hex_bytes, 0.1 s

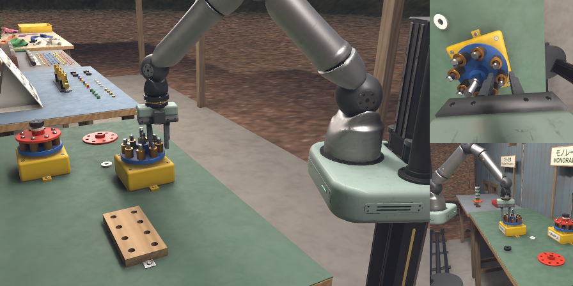R -162 424 1113, 0 100 0, 96 0 28, 33. Base. Camera 527, 0 35 94, 100 0 0

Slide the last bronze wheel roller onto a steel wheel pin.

800800800800800800A77800800800
